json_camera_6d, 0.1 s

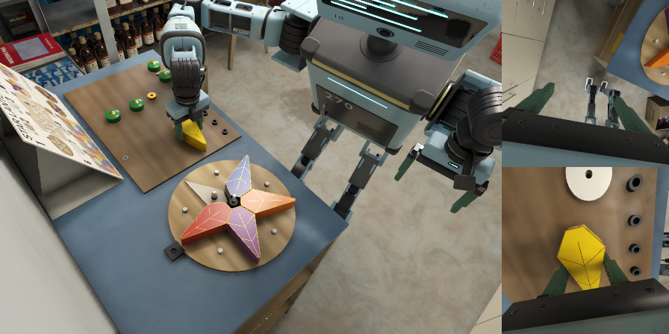R -180 -108 1010, -9 61 79, 74 -49 46, 58. L 360 47 698, -9 61 79, -80 -52 30, 110. Base. Camera 784, 9 -61 -79
{"right": {"position": [-0.180, -0.108, 1.010], "rotation": [-0.664, -0.627, 0.407, 0.742, -0.488, 0.460], "gripper": 0.058}, "left": {"position": [0.360, 0.047, 0.698], "rotation": [-0.593, 0.604, -0.533, -0.800, -0.518, 0.303], "gripper": 0.110}, "base": [0.000, 0.000, 0.000]}

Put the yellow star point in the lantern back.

{"right": {"position": [-0.180, -0.110, 1.007], "rotation": [-0.664, -0.628, 0.407, 0.743, -0.487, 0.460], "gripper": 0.048}, "left": {"position": [0.360, 0.047, 0.697], "rotation": [-0.593, 0.604, -0.533, -0.800, -0.518, 0.303], "gripper": 0.110}, "base": [0.000, 0.000, 0.000]}
